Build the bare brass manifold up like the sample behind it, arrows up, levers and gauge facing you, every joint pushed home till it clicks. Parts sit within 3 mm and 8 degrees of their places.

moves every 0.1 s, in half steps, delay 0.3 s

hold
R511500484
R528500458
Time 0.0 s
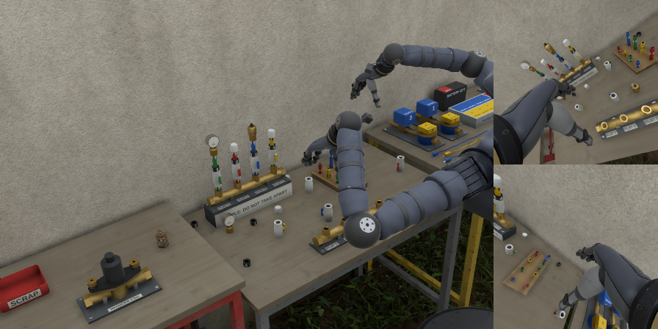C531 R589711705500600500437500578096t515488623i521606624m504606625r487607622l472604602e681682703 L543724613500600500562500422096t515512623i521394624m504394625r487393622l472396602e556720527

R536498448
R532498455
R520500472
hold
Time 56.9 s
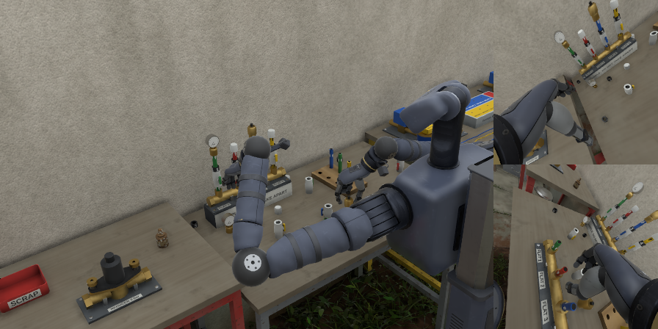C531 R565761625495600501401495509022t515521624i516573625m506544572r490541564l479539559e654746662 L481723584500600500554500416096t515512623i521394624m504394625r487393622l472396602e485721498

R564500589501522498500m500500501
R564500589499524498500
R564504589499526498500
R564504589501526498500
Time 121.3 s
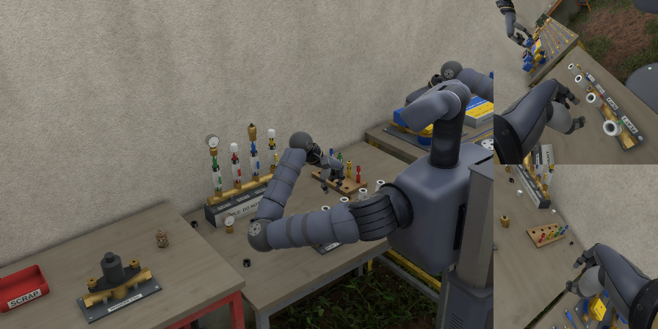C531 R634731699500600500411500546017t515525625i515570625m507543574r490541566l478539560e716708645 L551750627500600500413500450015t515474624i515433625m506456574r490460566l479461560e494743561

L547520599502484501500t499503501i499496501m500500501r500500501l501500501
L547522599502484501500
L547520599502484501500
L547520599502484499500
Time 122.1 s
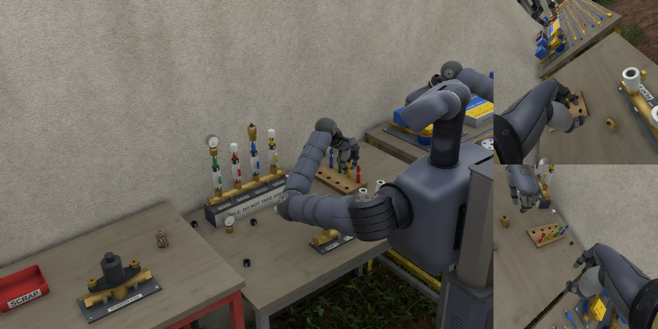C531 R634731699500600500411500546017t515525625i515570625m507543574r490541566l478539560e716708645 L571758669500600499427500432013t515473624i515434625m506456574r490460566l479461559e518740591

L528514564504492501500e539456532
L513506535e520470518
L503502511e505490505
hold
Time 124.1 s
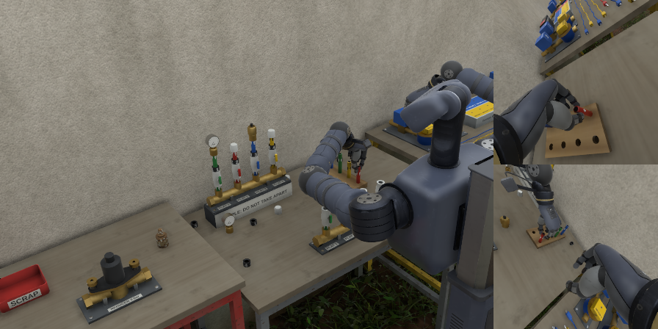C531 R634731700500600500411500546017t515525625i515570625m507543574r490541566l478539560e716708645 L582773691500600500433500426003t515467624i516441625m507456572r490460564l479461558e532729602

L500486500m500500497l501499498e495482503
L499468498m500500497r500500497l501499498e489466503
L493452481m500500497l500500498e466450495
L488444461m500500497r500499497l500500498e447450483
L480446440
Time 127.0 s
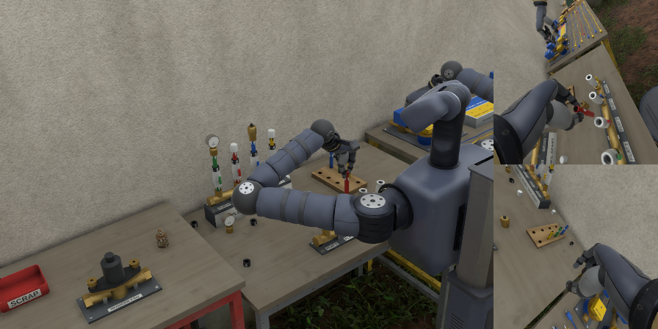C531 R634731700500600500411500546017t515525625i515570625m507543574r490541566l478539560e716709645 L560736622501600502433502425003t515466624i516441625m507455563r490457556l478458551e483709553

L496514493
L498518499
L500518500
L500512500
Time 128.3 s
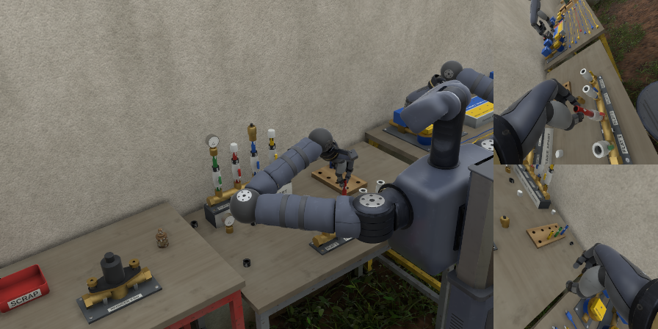C531 R634731699500600500411500546017t515525625i515570625m507543574r490541566l478539560e716709645 L558742618500600501433501425003t515466624i516441625m507455563r490457556l478458551e482712549

Lt500503500i499497500
Lt500504500i499496500
L500500500t500504500i500495500m500502503r500502504l501502502
Li500496500m500501504r500501503l500501502
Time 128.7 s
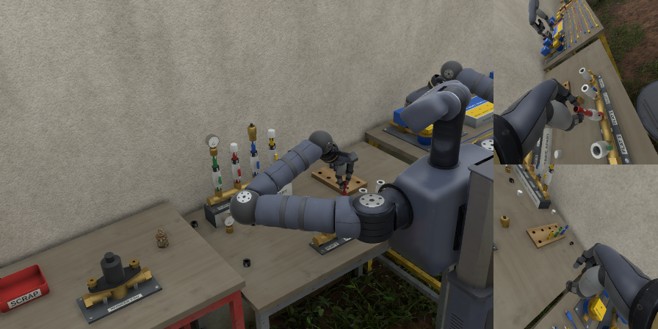C531 R634731699500600500411500546017t515525625i515570625m507543574r490541566l478539560e716709645 L558743618500600501433501425006t515468624i516439626m507455563r490457556l478458551e482713549

L500498500m500501508r500502507l501502506
L500486500r500500504l500501503
L501470502t500501500i500499500m499500503r500501503
L503460518m499500502r500500502l500501503
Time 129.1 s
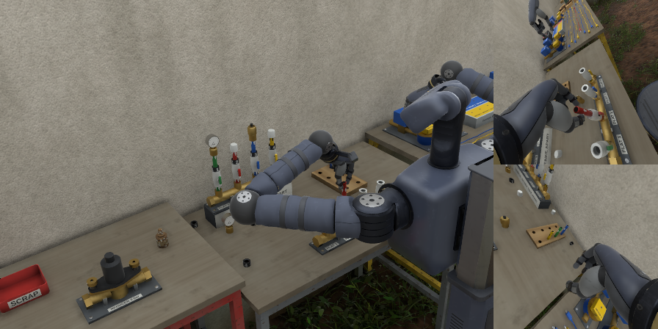C531 R634731699500600500411500546017t515525625i515570625m507543574r490541566l478539560e716709645 L558743618500600501433501425012t515472624i515434626m507456566r490458559l478459553e482713549

L507460540500498500500m500500502r500500502e515472542
L513476570498496499500m500500502r500500502e520480560
L517496592500494500500m500500502r500500502l500500502e531492575
L519512601500494500500m500500502e538500579
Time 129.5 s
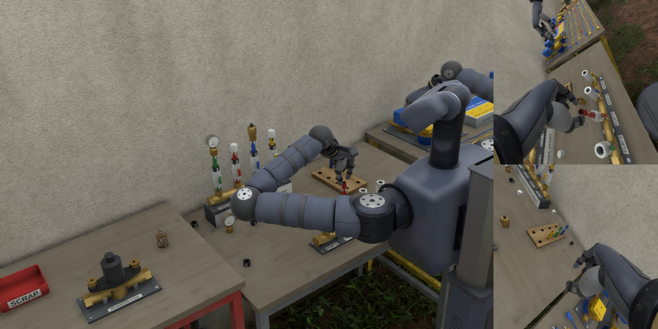C531 R634731699500600500411500546017t515525625i515570625m507543574r490541566l478539560e716709645 L558736620500600501433501425013t515473624i515433626m506457571r490459563l478461557e484709553

L519518601500494500500r500501501e539500574
L517520601502494501500r500501501
L518522599502494501500
L520526599500494500500
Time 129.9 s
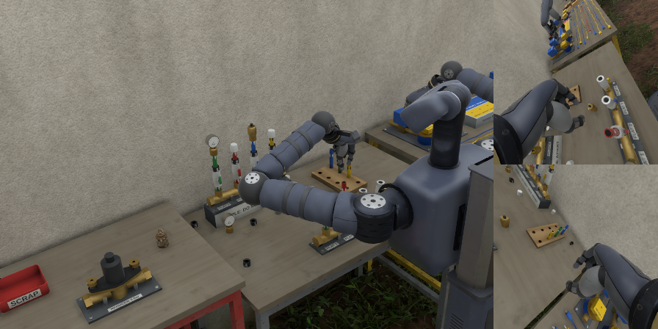C531 R634731700500600500411500546017t515525625i515570625m507543574r490541566l478539560e716709645 L562736640500600500436500423013t515473624i515433626m506457574r490459565l478461560e491707570

L519528601502492501500
L517532601502492501500
L518536597502494501500
L517540594502494501500
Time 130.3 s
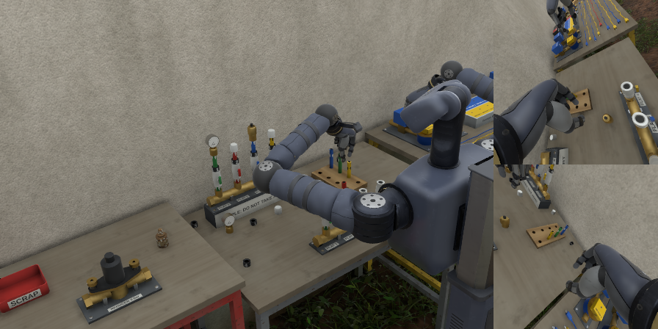C531 R634731699500600500411500546017t515525625i515570625m507543574r490541566l478539560e716709645 L566740661500600500440500420013t515473624i515433626m507457574r490460566l478461560e502709584

L517544594502494501500
L516552590502494499500e576512548
L516558582502494499500e579506545
L510556561502494501500e565508533
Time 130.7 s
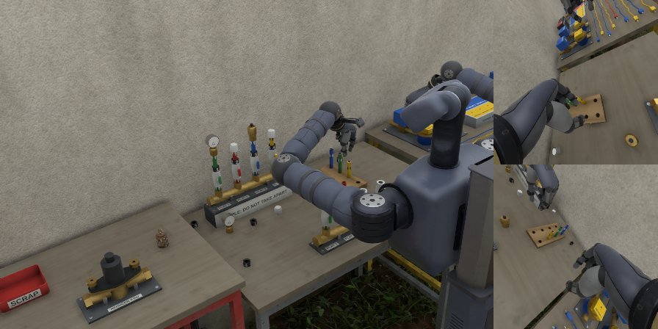C531 R634731699500600500411500546017t515525625i515570625m507543574r490541566l478539560e716709645 L570748682500600500444500417013t515473624i515433626m507457574r490460566l478461560e518713597

L506552537
L501534517
hold
hold
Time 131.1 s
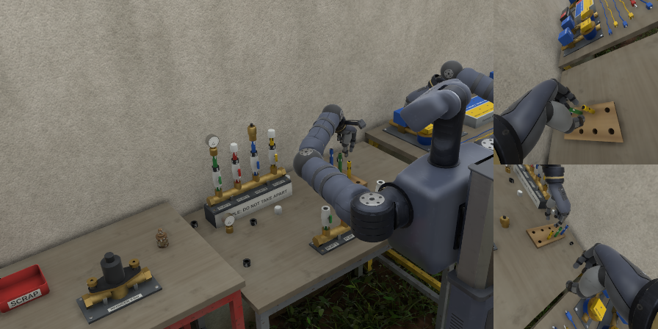C531 R635732700500600500411500546017t515525625i515570625m507543574r490541566l478539560e716709645 L573760697500600499447500415013t515473624i515433626m507457574r490460566l478461560e532715604

L498498499
L499502502
L504512509
L510526515
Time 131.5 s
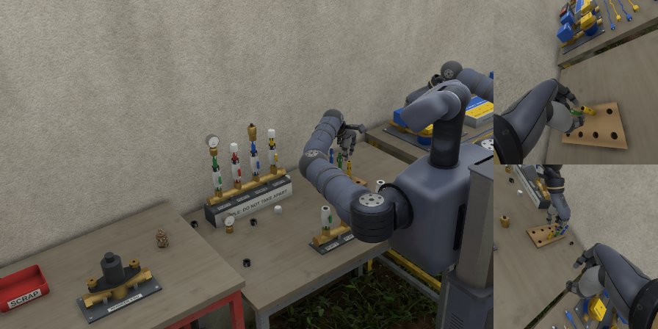C531 R634731699500600500411500546017t515525625i515570625m507543574r490541566l478539560e716709645 L573763698500600500447500415013t515473624i515433626m507457574r490460566l478461560e532716604

L509536511
L505542505t500497500i500505500
L499536502t500496500i500506500
L498524499i500506500
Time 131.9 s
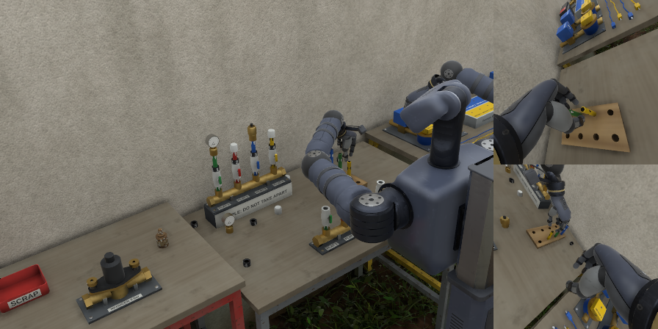C531 R634731699500600500411500546017t515525625i515570625m507543574r490541566l478539560e716709645 L574765700500600500447500415013t515473624i515433626m507457574r490460566l478461560e536718605

L498512499t500496500i500506500
Lt500497500i501506500
Lt500497500i501506500
L501498498t500499500i501504499
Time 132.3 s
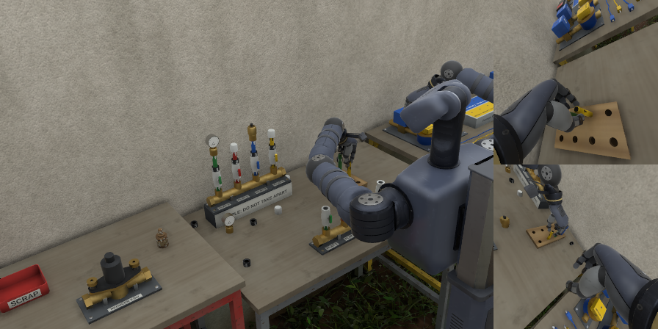C531 R634731699500600500411500546017t515525625i515570625m507543574r490541566l478539560e716709645 L575773701500600500447500415007t515469624i515439626m507457574r490460566l478461560e538722605

Lt501493498i501507497m500500498r500500498l501500499
Lt501488496i502511495m500500497r500500497l501500497
L500500500t502486495i502512495
Lt501487496i502513496m500500497r500500497
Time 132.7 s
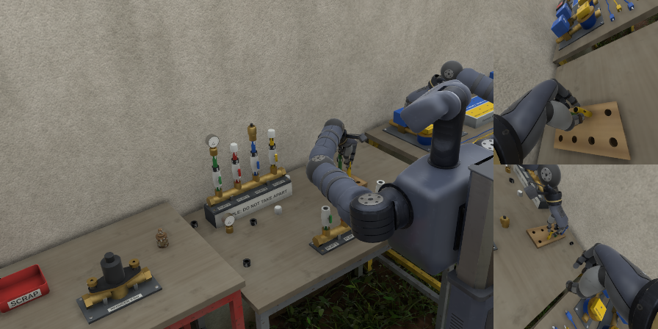C531 R634731699500600500411500546017t515525625i515570625m507543574r490541566l478539560e716709645 L575773701500600500447500415005t515469625i516442626m506457574r490460566l478461560e538722605

L500498500m500500497r500500497l501499497
L500484500m500500497
L501468498m500500497r500500497
L504452485m500500497r500500497l500500498
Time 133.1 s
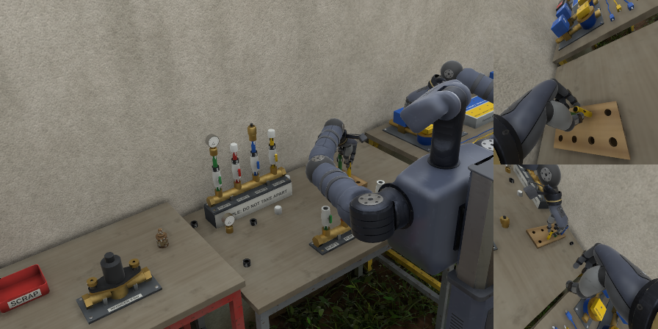C531 R634731700500600500411500546017t515525625i515570625m507543574r490541566l478539560e716709645 L575773701500600500447500415003t515467624i516442626m507457571r490460563l479461557e538722605

L510444465e452468486
L514442442m500500497r500499497l500500498e434462477
L519444424e428460469
L523448417501500498500
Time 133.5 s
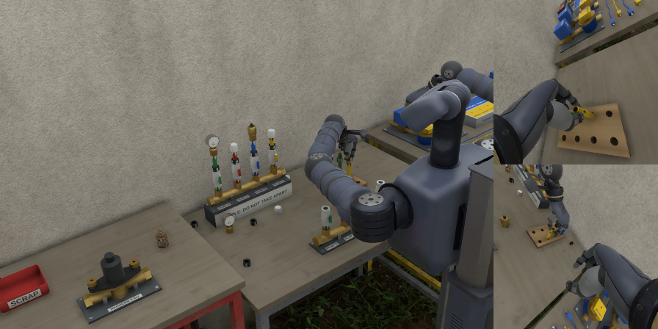C531 R634731700500600500411500546017t515525625i515570625m507543574r490541566l478539560e716709645 L575767700500600500447500415003t515467624i516443626m507456567r490460560l479460554e535719605

L526450414t502488496m500499498r499499499l500499499
L526452414
L526454414
L525454413501500498500r500498499l500499499e465466471
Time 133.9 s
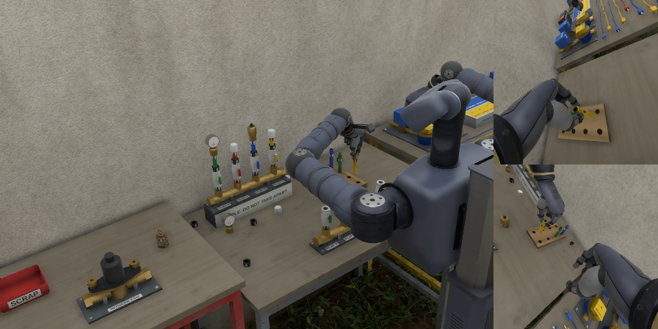C531 R634731699500600500411500546017t515525625i515570625m507543574r490541566l478539560e716708645 L580754683501600501447501415003t515467624i516443626m507456565r490459557l479460552e518709597

L525456413e467462470
L525458411
L526458414
L523464427
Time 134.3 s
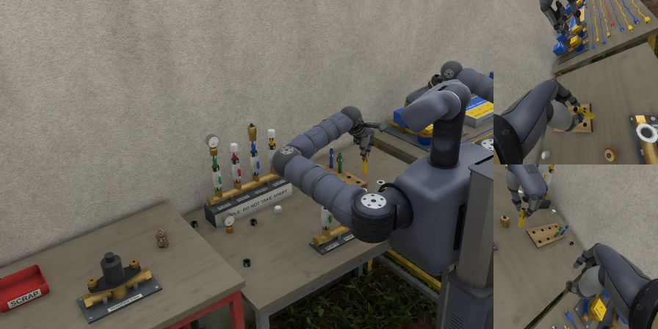C531 R634731700500600500411500546017t515525625i515570625m507543574r490541566l478539560e716708645 L585744664501600502447503415003t516467624i516443626m507455563r490458556l478459551e509702590

L518472445
L511484470
hold
L500500500500500500500
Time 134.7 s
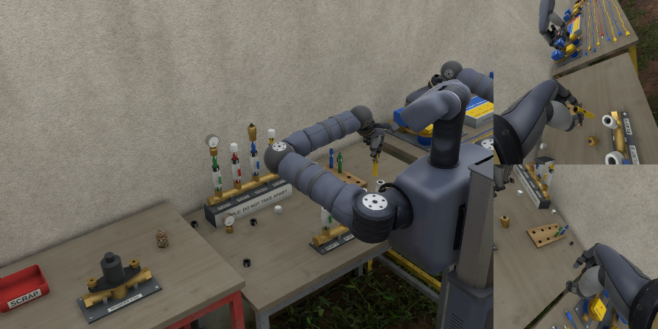C531 R634731699500600500411500546017t515525625i515570625m507543574r490541566l478539560e716708645 L590736648501600502447503415003t516467624i516443626m507455563r490457556l478458551e506696586

hold
hold
L503504488501500498500
L506508479
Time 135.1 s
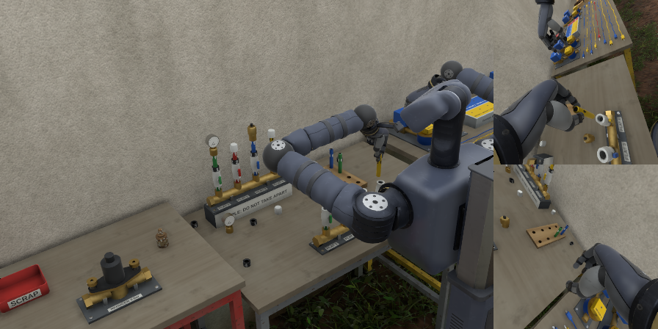C531 R634731700500600500411500546017t515525625i515570625m507543574r490541566l478539560e716708645 L591735645501600502447503415003t516467624i516443626m507455563r490457556l478458551e506696586

L505508476501500498500
L504506480
L503510488
L501516496
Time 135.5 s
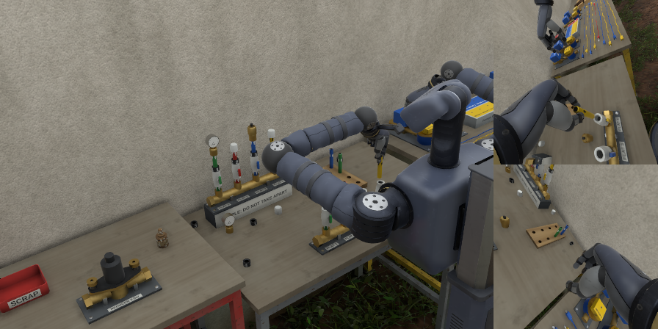C531 R634731699500600500411500546017t515525625i515570625m507543574r490541566l478539560e716708645 L592736642502600503447504415003t516467624i516443626m507455563r490457556l478458551e505697585

L500518500
L500516500
hold
L500502500
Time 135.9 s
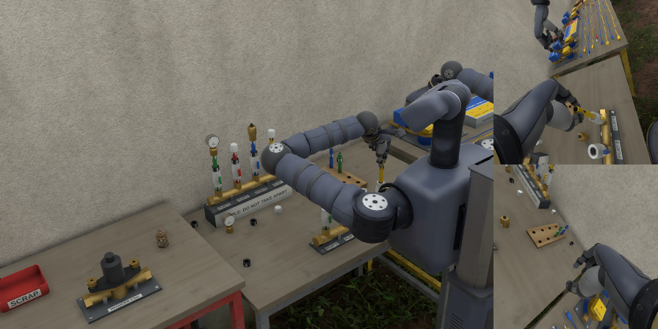C531 R634731699500600500411500546017t515525625i515570625m507543574r490541566l478539560e716708645 L592739640503600503447504415003t516467624i516443626m507455563r490457556l478458551e504698585

hold
hold
L500508500
L501514498t501491498i501510497e497498497
L501512498t500497499i500503499e497498497
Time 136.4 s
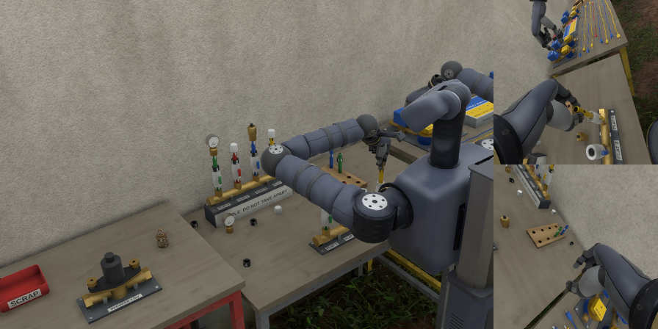C531 R634731699500600500411500546017t515525625i515570625m507543574r490541566l478539560e716708645 L592740640503600503447504415003t516467624i516443626m507455563r490457556l478458551e504699585

Lt500501500i500499500e498502499
L500500500t500502500i500498500
Lt500503500i500497500
Lt500504500i500496500
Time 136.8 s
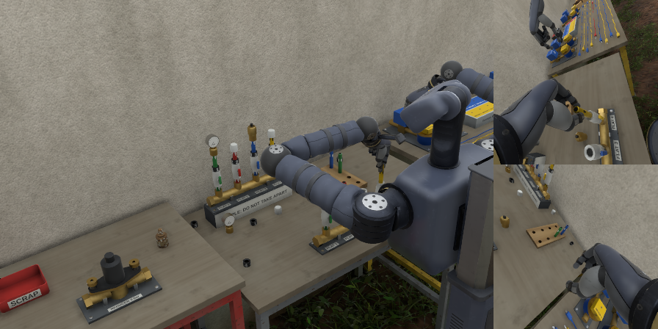C531 R634731699500600500411500546017t515525625i515570625m507543574r490541566l478539560e716709645 L592742640503600503447504415004t515468624i516442626m507455563r490457556l478458551e504699585

Lt500505500i499493499m500500502r500502504l500501504
Lt500502500m500501507r500501504l500501503
Lm500501505r500502507l501502506
Ll500500503
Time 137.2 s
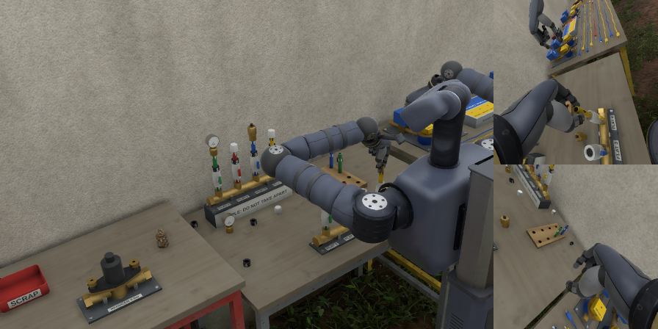C531 R634731699500600500411500546017t515525625i515570625m507543574r490541566l478539560e716708645 L592742640503600503447504415010t515472624i516438626m507455563r490457556l478458551e504699585

R496500501 L500498500m500501504r500500504l500500503
R479508502500496500500 L500484500r500500502l500500502
R457518506500492500500 L496468499t500502500i500498500r500500502
R435528511500490500500e462496533 L477458492500498500500m499500502
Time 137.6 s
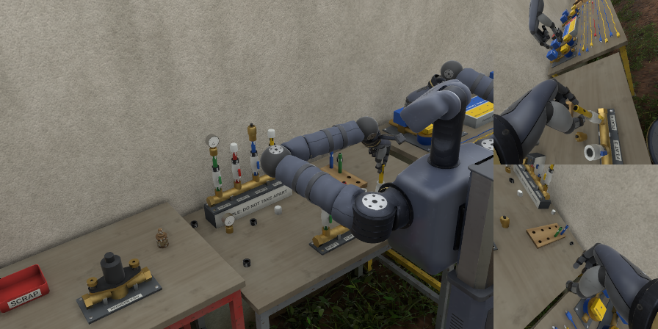C531 R634731699500600500411500546017t515525625i515570625m507543574r490541566l478539560e716708645 L592742640503600503447504415013t515473624i515433625m507456568r490459563l478460556e504699585

R420536513500486500500t500502500i500497500e451494540 L455456483500494500500r500500502l501500501
R407538513502482501500t500505499 L429466473500492500500m500499502r500501501
R401542513502480501500t500502500i500498500 L406480465500490500500
R398544515500478500500t500506499i500496499 L396490462498486499500m500499501l500501501e438504410
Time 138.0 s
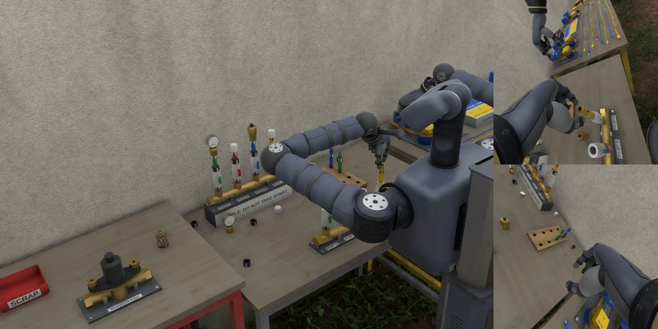C531 R624736701500600500409500541017t515525625i515570625m507543574r490541566l478539560e708708652 L589735639503600503448504415015t515475624i515432625m506458572r490459565l478460558e501696581

R398544515500478500500t501511497i501490497m500500497r500500498l501500498 L396494462498486501500
R399544513502478501500t500502500i500498500m500500501r500499500l501500500 L396494462498486501500
R401544513502478501500t499495501i499503501r500500501 L397496460498486501500
R400542515500480500500t499492502l500500501 L397498460498484501500
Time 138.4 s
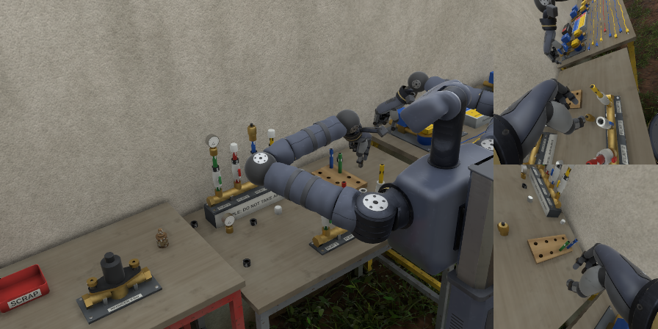C531 R603745705500600500403500526010t515529624i516566625m507543574r490541566l478539560e691710663 L569731632503600503456504410016t515475624i515431625m506457574r490460566l479461559e489696563

R403542514500482500500 L396498462500484500500e475512399
R416536511502486501500 L398498463500484500500
R437528509502490501500 L398498463498484501500
R467512505501494502500 L399498461498484501500
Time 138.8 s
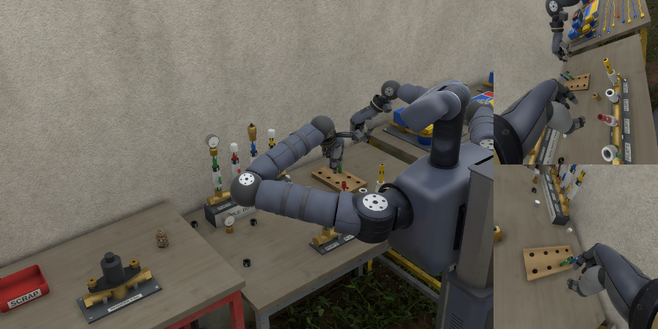C531 R581754708501600499401501510012t515528624i515567625m507543574r490540566l479539560e670714669 L547731624502600502466503406016t515475624i515431625m506457574r490460566l479461560e481700542

R491504502 L399500461498484501500
L399500461499484502500
L398498463499484502500
R500500500 L396500462498484501500
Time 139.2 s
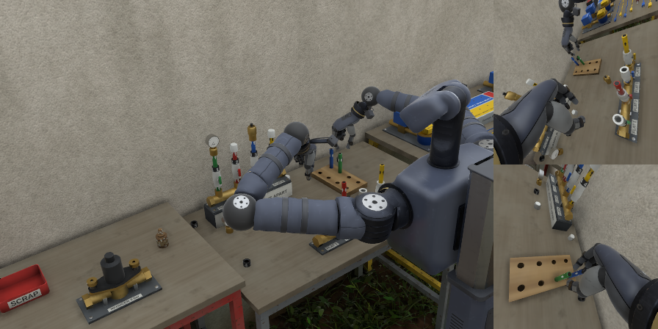C531 R570759710500600500400500503013t515527625i515567625m507543575r490541566l479539560e660716670 L525731616501600502478502403016t515475624i515431625m506457574r490460566l479461560e480704522

L396502462498484499500
L396502462500486500500
L398502463499486502500
L398500463498486501500
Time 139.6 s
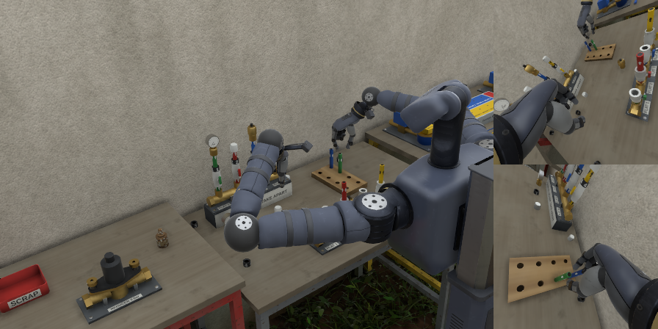C531 R570759710500600500400500504013t515527625i515567625m507543575r490541566l479539560e660716670 L503731607501600501490501401016t515475624i515431625m506457574r490460566l479461560e482707508

L400500463498488501500
L413502469499490502500e509496482
L434502477499492502500
L464500488
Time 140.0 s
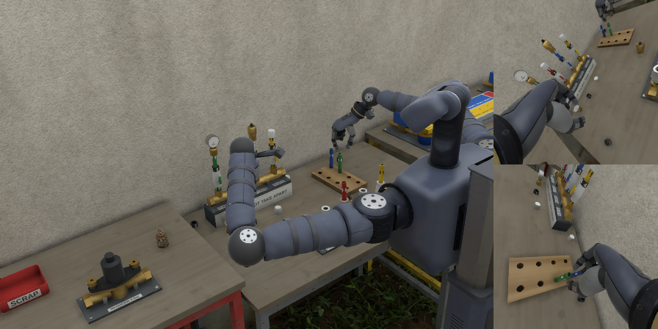C531 R570759710500600500400500504013t515527625i515567625m507543575r490541566l479539560e660716670 L480731599501600500500500400016t515475624i515431625m506457574r490460566l479461560e484708500

hold
L500500500500500500500
hold
hold
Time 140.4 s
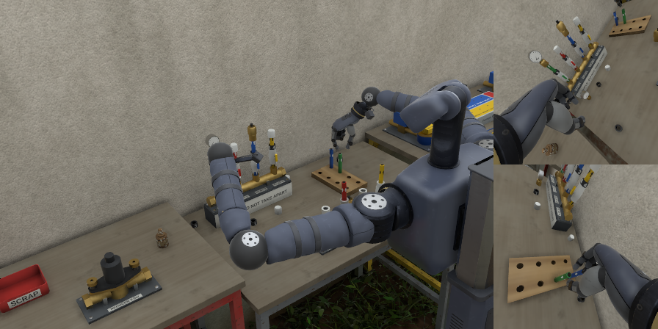C531 R570759710500600500400500504013t515527625i515567625m507543575r490541566l479539560e660716670 L469731595500600500504500400016t515475624i515431625m506457574r490460566l479461560e485708498

hold
R493512504
R486528506
R489540503e487508501
R496542501t500506500i500497500e496512499
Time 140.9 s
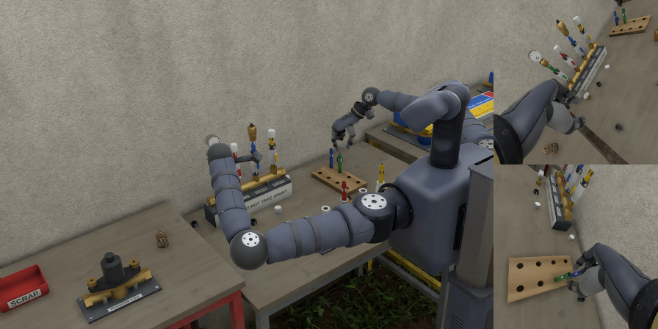C531 R569760710500600500400500504013t515527625i515567625m507543575r490541566l479539560e660717670 L469731595500600500504500400016t515475624i515431625m506457574r490460566l479461560e485708498

R502532501t500507500i500496500
R502522501i500496500
R500512500t500505500i500496500
Rt500505500i500496500
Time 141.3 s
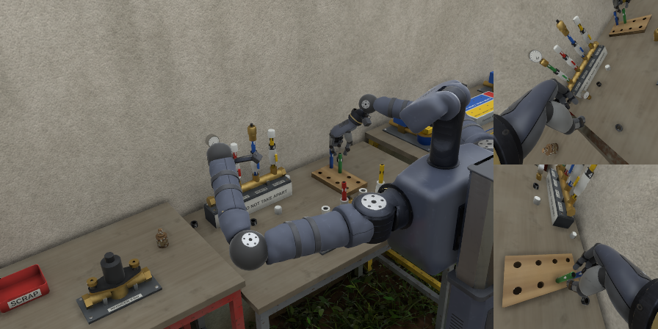C531 R568768710500600500400500504008t515531625i515565625m507543575r490541566l479539560e658720670 L469731595500600500504500400016t515475624i515431625m506457574r490460566l479461560e485708498

Rt500505500i500495500
Rt500503499i500497499
Rt501507497i501493497m500500498r500500498l500500498
Rt501512495i502488495m500500497r500500497
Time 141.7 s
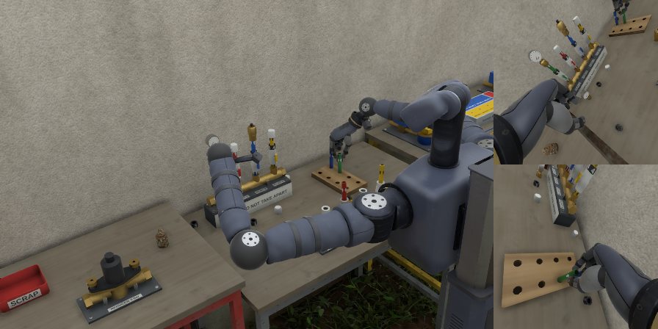C531 R568770710500600500400500504002t515535625i515562626m507543575r490541566l479539560e658720669 L469731595500600500504500400016t515475624i515431625m506457574r490460566l479461560e485708498

Rl501500497
Rt501512496m500500497r500500497
Ri502489497m500500497r500500497l501501497
Rm500500497
R502498501m500500497r500500497l500500498
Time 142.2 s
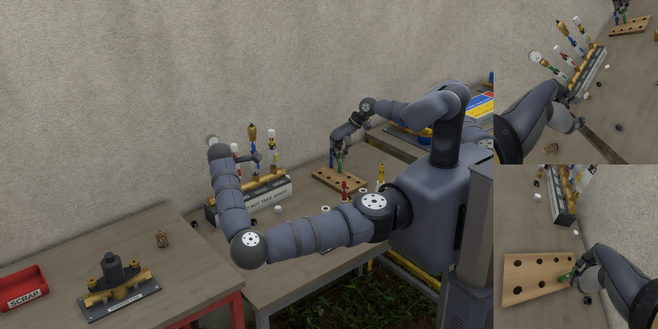C531 R568770710500600500400500504001t515536624i516561625m507544572r490540563l479539557e658720669 L469731595500600500504500400016t515475624i515431625m506457574r490460566l479461560e485708498

Rm500500497r500500497l500500498
hold
Rm500500497r500501497l500501498
hold
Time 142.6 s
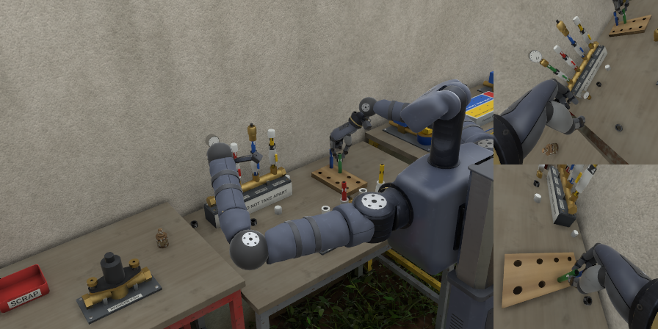C531 R568770711500600500400500504001t515536624i516561625m507544568r490540560l479540554e658720669 L469731595500600500504500400016t515475624i515431625m506457574r490460566l479461560e485708498

Rm500500497l500501498
R500492500t502512496m500501498r499501499
R500476500
R497460489
R493450467m500501499r500502499
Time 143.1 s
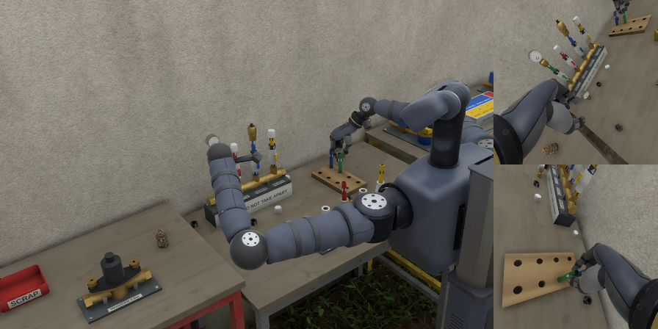C531 R568770711500600500400500504001t515536624i516561625m507544565r491541557l479541552e658720669 L469731595500600500504500400016t515475624i515431625m506457574r490460566l479461560e485708498

R488450440
R482454418
R477460404e516472501
R476464400e512468501
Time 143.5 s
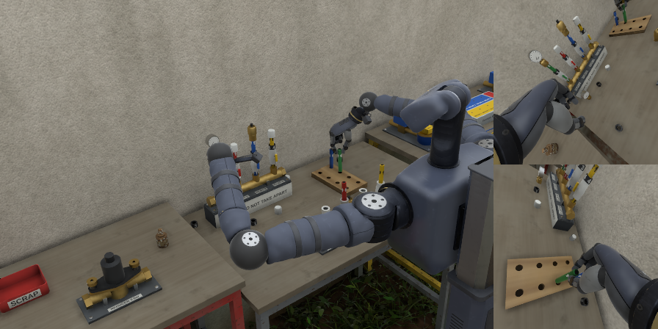C531 R567761706500600500400500504002t515536624i516561625m507545563r490543556l478541551e661716670 L469731595500600500504500400016t515475624i515431625m506457574r490460566l479461560e485708498

R476466400
R476468400499500502500
R476468400
R477468398
